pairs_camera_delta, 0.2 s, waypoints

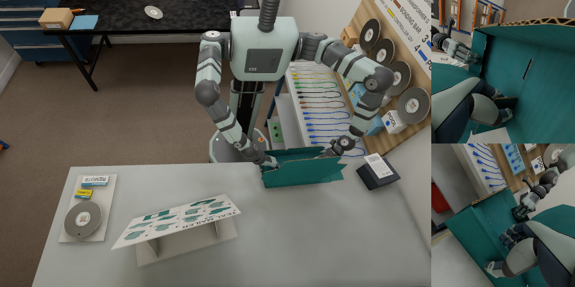R 246 122 1051, 8 66 74, 99 -12 0, 44, tips 13 11 105, 18 68 105, 3 67 105, -10 68 102. L 477 140 1076, 4 81 58, 100 -7 3, 0, tips 10 -29 104, 17 -39 104, 4 -40 105, -10 -40 102. Base. Camera 1874, 0 -50 -86

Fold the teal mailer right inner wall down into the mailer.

R: position x=+0 y=+4 z=+3 rotation rx=-0.1 ry=-3.0 rz=+1.8 grip=-1 thumb thumb_x=+0 thumb_y=+1 thumb_z=+0 index index_x=+0 index_y=-2 index_z=+1 middle middle_x=+0 middle_y=+0 middle_z=+0 ring ring_x=-1 ring_y=-1 ring_z=+0 | L: position x=+0 y=+2 z=+8 rotation rx=+0.9 ry=-0.1 rz=+0.1 thumb thumb_x=+4 thumb_y=-20 thumb_z=-8 index index_x=+0 index_y=+8 index_z=-4 middle middle_x=+0 middle_y=+5 middle_z=-3 ring ring_x=+0 ring_y=+2 ring_z=-1 | base forward=+0 left=+0 turn_left=+0.0
